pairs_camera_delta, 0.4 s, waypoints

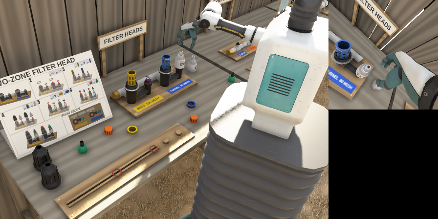R 109 -319 1621, -6 76 64, -79 -43 44, 47, tips 15 16 124, 24 77 125, 6 78 126, -10 40 66, -21 39 60. Base. Camera 987, 6 -76 -65

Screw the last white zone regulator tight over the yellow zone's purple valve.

position x=+16 y=+6 z=+36 rotation rx=+1.7 ry=-18.0 rz=-14.9 grip=-1 thumb thumb_x=+0 thumb_y=+0 thumb_z=+0 index index_x=+0 index_y=+0 index_z=+0 middle middle_x=+0 middle_y=+0 middle_z=+0 ring ring_x=+0 ring_y=+0 ring_z=+0 little little_x=+0 little_y=+0 little_z=+0 | base forward=+0 left=+0 turn_left=+0.0
